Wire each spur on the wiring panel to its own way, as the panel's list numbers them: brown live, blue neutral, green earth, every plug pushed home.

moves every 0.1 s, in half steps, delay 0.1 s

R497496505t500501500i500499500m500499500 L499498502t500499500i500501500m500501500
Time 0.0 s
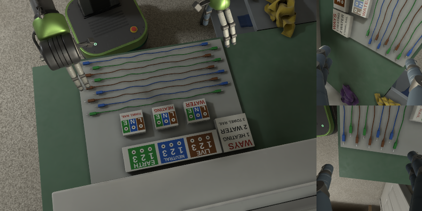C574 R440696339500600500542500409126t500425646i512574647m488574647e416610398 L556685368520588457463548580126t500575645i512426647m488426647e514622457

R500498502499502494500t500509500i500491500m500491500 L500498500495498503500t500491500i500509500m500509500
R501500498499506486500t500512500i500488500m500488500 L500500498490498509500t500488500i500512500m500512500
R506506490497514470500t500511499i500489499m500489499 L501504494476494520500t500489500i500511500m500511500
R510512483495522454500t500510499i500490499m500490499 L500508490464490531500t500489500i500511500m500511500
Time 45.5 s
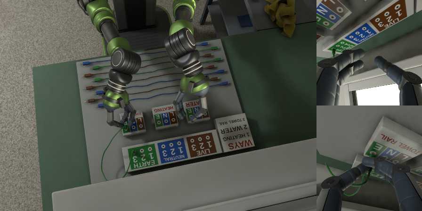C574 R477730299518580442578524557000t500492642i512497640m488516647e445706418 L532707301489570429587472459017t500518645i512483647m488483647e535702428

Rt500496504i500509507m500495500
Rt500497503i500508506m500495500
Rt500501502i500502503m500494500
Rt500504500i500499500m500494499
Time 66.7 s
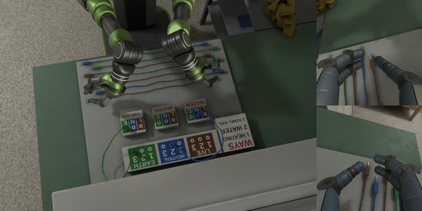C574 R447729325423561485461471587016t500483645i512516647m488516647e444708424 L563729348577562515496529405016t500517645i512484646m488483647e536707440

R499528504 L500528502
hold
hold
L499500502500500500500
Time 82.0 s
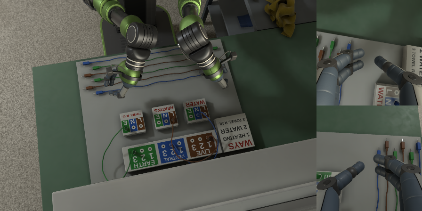C574 R463720331435574485465488593017t500483645i512516646m488517646e448707423 L568716344559579513520501402018t500518645i512483647m488483646e538704433

R438568525522476544500 L519556582548542468500
R461568517518482533500 L516560568543538472500
R478560509511486522500 L512566553536532477500
R489544507507492513500 L506566534527526484500
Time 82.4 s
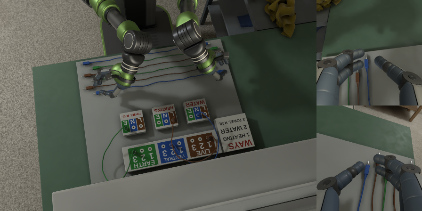C574 R454730334423561484459470586017t500483645i512516646m488517646e444708428 L571725355574565516501523403018t500518645i512483647m488483646e539708446

R497528503504494507500 L503560520520518487500
L500544510513512493500
L501528506507506496500
hold
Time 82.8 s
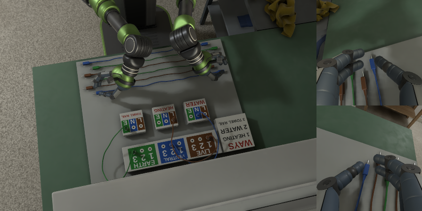C574 R454734334421559483458467585017t500483645i512516646m488517646e443709429 L572733357579560515495532405018t500518645i512483647m488483646e539709450

hold
hold
L499500502
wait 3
R499514502500502500500 L500512500
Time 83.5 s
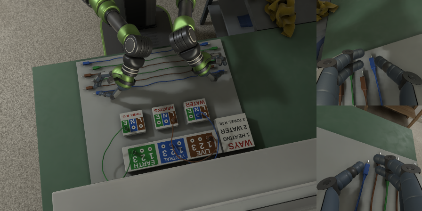C574 R454734334421559483458467584017t500483645i512516646m488517646e443709429 L572734357579559515494533406018t500518645i512483647m488483646e539709450

R498528500500504500500 L502526500500498498500
R498534500 L502534500
R500532500 L502532500
R500526502 L500526500
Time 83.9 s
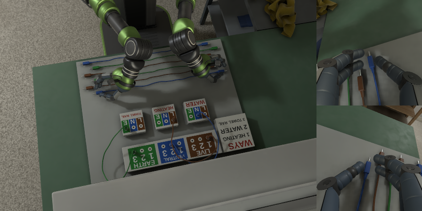C574 R454738334421559485459467585017t500483645i512516646m488517646e444709429 L572738357579559516495533406018t500518645i512483647m488483646e539709450

R500520502 L500520502
R500514502 L499514502
R500508502 L500510502
hold
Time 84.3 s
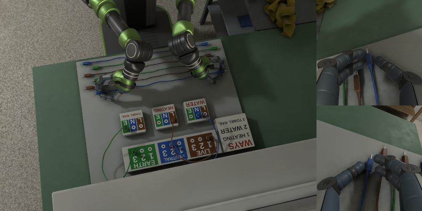C574 R454741334421559484459467585016t500484645i512516646m488517646e444708429 L572741357580559516495532405017t500517645i512483647m488483646e539709450

R499506502
Rt500498501
Rt500502501i500496500m500496500 L499506504502498501500t500498501i500504500m500504500
Rt500503501m500495500 Lt500497501i500505500
Rt500504500i500495500 Lt500497501i500505500m500505500
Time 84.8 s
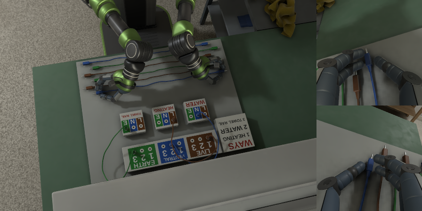C574 R454741333421559484459468585013t500485645i512514646m488515647e444708429 L572741356580559516495532405014t500516645i512485647m488485646e539709450

Rt500505500i500495500m500495500 Lt500495500i500505500m500505500
Rt500505500i500495500m500495500 Lt500495500i500505500m500505500
Rt500505500i500495500m500495500 Lt500494500i500506500m500505500
Rt500499500i500495500m500501500 Lt500500499i500506500m500499500
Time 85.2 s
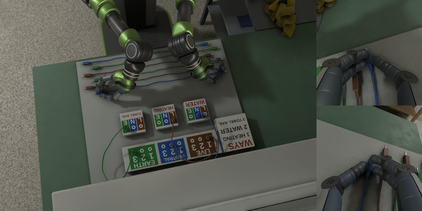C574 R454741333421559484459468585004t500489646i512509647m488511647e444709429 L572741357579559516496532405005t500512646i512491647m488490646e539709450

Rt500508496i500495498m500494498 Lt500492496i500505497m500505498
Rt500523487i500485492m500483492 Lt500477487i500515491m500516492
Rt500534477i500477485m500472485 Lt500466477i500523484m500527485
Rt500534475i500477484m500468481 L499502504t500467476i500522486m500531482
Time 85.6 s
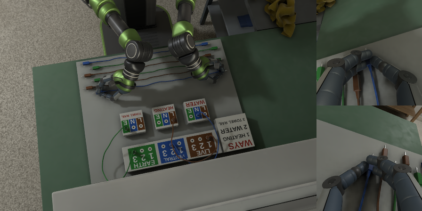C574 R454741333421559484459467585000t500492644i512502644m488511646e444709429 L572741357579558517496533406000t500509644i512499644m488490646e539709450

R499498504t500531478i500481487m500467481 L499498504t500469478i500518488
R499492504 L499492504t500471480i500516490m500533481
R501482504i500484489m500466480 L499482504
R503472503t500527481i500485490m500467481 L497470503t500473482i500514491m500532481
